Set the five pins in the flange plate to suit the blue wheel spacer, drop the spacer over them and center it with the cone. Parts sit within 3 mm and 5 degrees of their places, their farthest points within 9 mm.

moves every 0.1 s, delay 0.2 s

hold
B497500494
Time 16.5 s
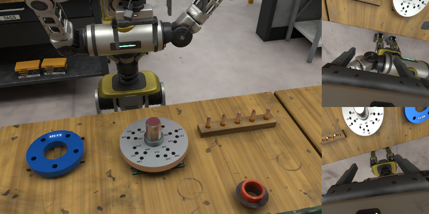C540 R478631482500600500401500486110e407590490 L521618515500600500401500486110e565598560

B490500481
B484500468
B484501467
B490500480
hold
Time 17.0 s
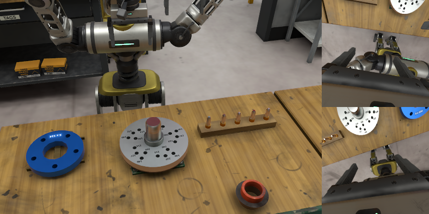C540 R473631486500600500400500493110e404590496 L518617515500600500400500493110e565598558

hold
hold
hold
hold
hold
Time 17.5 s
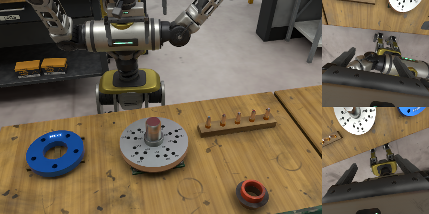C540 R471631487500600500400500495110e402590501 L517618516500600500400500495110e564597557

hold
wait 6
L503500499499499501500
L507500497499497501500
L512501496498495502500e506507505
L516502494497493503500e508510508
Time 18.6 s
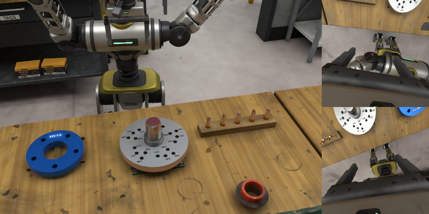C540 R471631487500600500400500495110e402590501 L518618515499600499400499494110e565598557

L520503493497492504500e511513508
L525505491497490505500e514516508
L529507490497489506500e516520508
L532510490497489507500e517524508
L533513489497488507500e518527507
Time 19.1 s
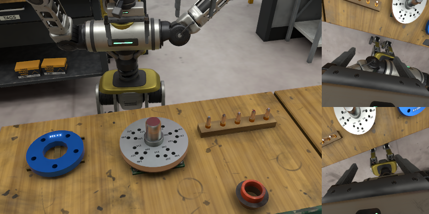C540 R471631487500600500400500495110e402590501 L529619512492599493403491479110e570604561

L534517488498488507500e518529504
L534522486499488508500e518532502
L533527484500489508500e517534498
L530531483501491507500e516535494
L525534481502492506500e515535490
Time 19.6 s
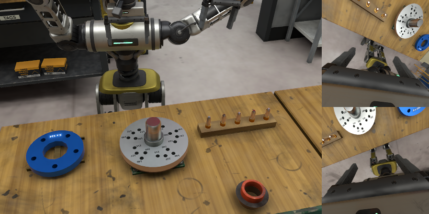C540 R471631487500600500400500495110e402590501 L547629505479597487412476458110e580620563

L520536478502493506500e513534486
L514539476503495504500e511533481
L508540475504497503500e509532476
L502539474505499501500e507530473
L496537473504501499500
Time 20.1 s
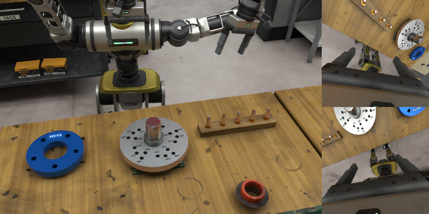C540 R471631487500600500400500495110e402590501 L558649493470595488422468447110e588639557

L491535472504503498500e501523468
Re499498499 L487532472504504497500e499519466
L485529474503504495500e497514467
L483525475502505493500e496510467
L482523477502505492500e494506468
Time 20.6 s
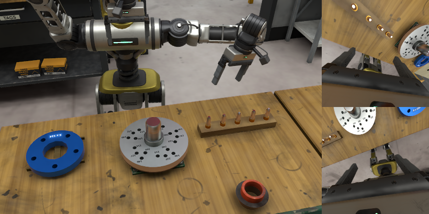C540 R471631487500600500400500495110e402589501 L555668479472596497419474448110e590653540

L482518479501505491500e493503470
L483515482500505491500e493499474
L485513484499505492500e493497478
L488510487499504493500e493497481
L490508489499504493500e493498483
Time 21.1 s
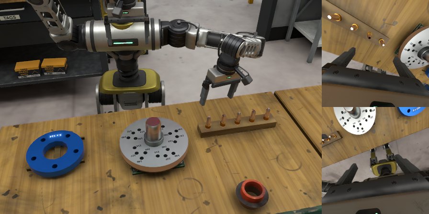C540 R471631487500600500400500495110e402590501 L545678467488599501411489455110e586655523

L491506491499503494500e494497486
L493504493499503495500e495497489
L496502496499502497500e496498492
L498501498e499499498
L499501499500500500500
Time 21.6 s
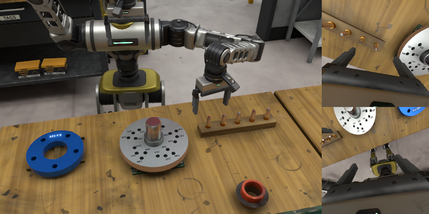C540 R471631487500600500400500495110e402589501 L540682461499600500408499461110e583654514

hold
hold
hold
R495500500500500500460 L500507500500500499460e501498501
R490500500500500500460 L500513500500500499460e503497504
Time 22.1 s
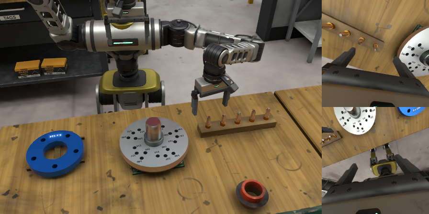C540 R471631487500600500400500495110e402590501 L540682461500600500408500461110e583654513

R488500499500500500460 L500513501500500500460
R489500499 L500510500500500500460
R494500500 L501506500500500500460
hold
R500500500500500500460
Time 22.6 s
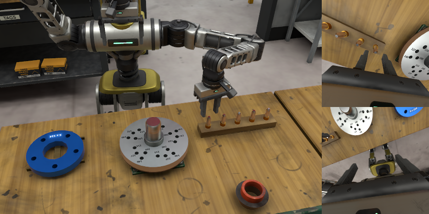C540 R466631487500600500400500495102e397590501 L540688461501600500408501462030e583653515

R500500500500500500460
R500500500500500500460
R500500500500500500470
hold
hold
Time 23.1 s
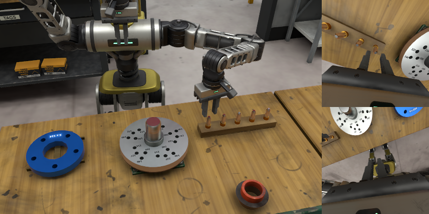C540 R466631487500600500400500495000e397590501 L540688461500600500408500462029e583654515

L500507500
L500515500
L500521500
L500522499
L500519499
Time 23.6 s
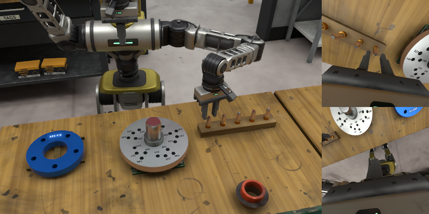C540 R466631487500600500400500495000e397590501 L540692461500600500408500462029e584655516

L500513500
L500507500
hold
hold
L500500500500500500471
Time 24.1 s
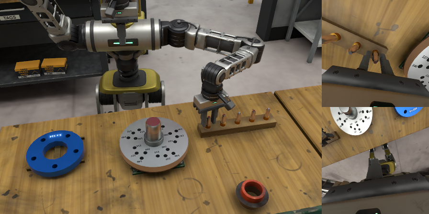C540 R466631487500600500400500495000e397590501 L540700461500600500408500462029e584657517

hold
hold
hold
L500498500
L500491500
L500481500
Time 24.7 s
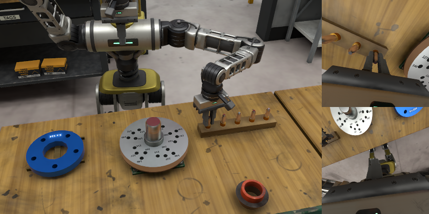C540 R466631487500600500400500495000e397590501 L540700461500600500408500462015e584657517

L499467499
L495456497e495485487
L486453493e489476481
L476457489e485469476
L467463485e479467472
